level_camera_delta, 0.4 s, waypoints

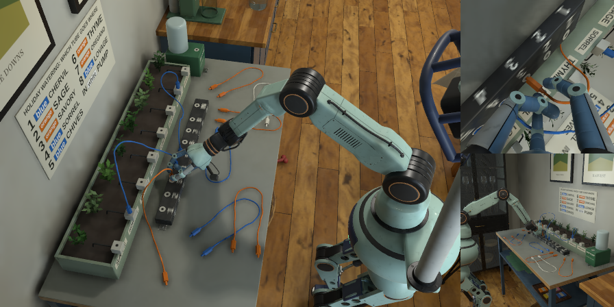R -187 1189 885, -79 54 -29, -51 -84 -18, 27, tips 0 26 109, 17 10 146, -17 10 147. Base. Camera 2072, 0 77 64, 100 -1 0

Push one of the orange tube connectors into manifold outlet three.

R497493498t500500499i500500500m500500500
